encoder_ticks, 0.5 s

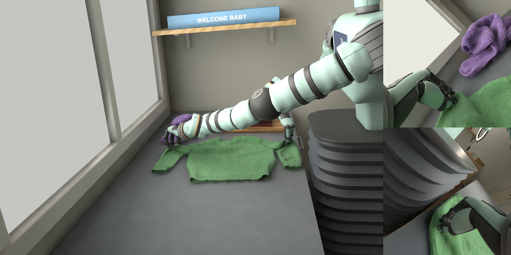R joints 11 40 -34 132 94 -98 -18, 245 -112 808, 0 0 -100, -24 97 0, 0, tips 12 30 105, 19 39 105, 6 40 106. L joints 69 0 -58 26 20 -9 43, 680 -85 808, 40 -25 -88, -75 47 -47, 0, tips 13 -27 105, 18 -39 104, 3 -38 105. Torso joints 251. Base. Camera 323 1092 1290, 21 -92 -32, -98 -19 -9
2173,2506,1666,3545,3118,937,1845,0,12,30,105,19,39,105,6,40,106,2828,2053,1392,2347,2277,1946,2536,0,13,-27,105,18,-39,104,3,-38,105,251,0,0,2048

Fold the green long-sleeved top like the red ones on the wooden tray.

2173,2507,1666,3545,3118,937,1845,0,15,54,95,15,25,98,4,32,101,2835,2043,1380,2319,2285,1966,2532,7,13,-25,104,18,-53,106,3,-53,106,251,0,0,2048
